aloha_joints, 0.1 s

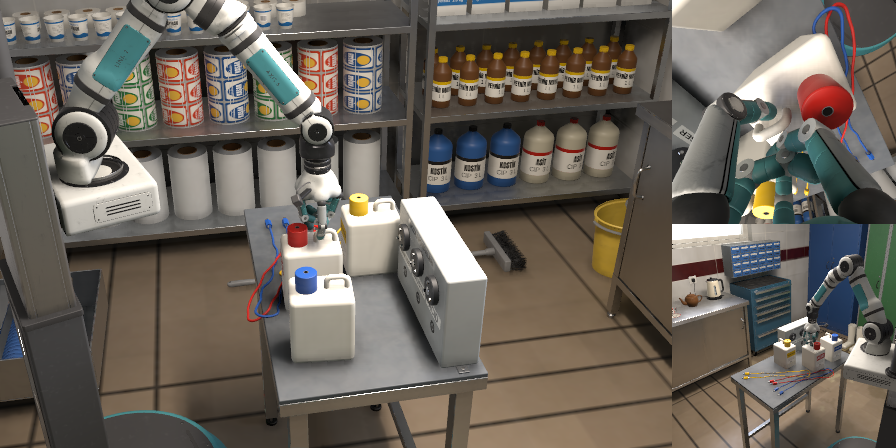R joints 26 29 114 0 37 -97, 489 -212 191, 0 0 -100, 33 94 0, 37, tips 0 -27 147, -14 4 117, 15 22 146, -15 21 147, 20 7 91. Torso joints 788. Base. Camera -238 -1560 1071, 43 75 -49, 87 -50 -1
[0.461, 0.508, 1.993, 0.005, 0.643, -1.696, 0.23, 0.000, -0.027, 0.147, -0.014, 0.004, 0.117, 0.015, 0.022, 0.146, -0.015, 0.021, 0.147, 0.020, 0.007, 0.091, 0.788, 0.000, 0.000, 0.000]

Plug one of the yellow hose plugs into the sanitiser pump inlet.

[0.457, 0.481, 1.996, -0.006, 0.662, -1.675, 0.23, 0.000, -0.027, 0.146, -0.017, 0.006, 0.112, 0.015, 0.022, 0.146, -0.015, 0.021, 0.147, 0.020, 0.007, 0.093, 0.788, 0.000, 0.000, 0.000]
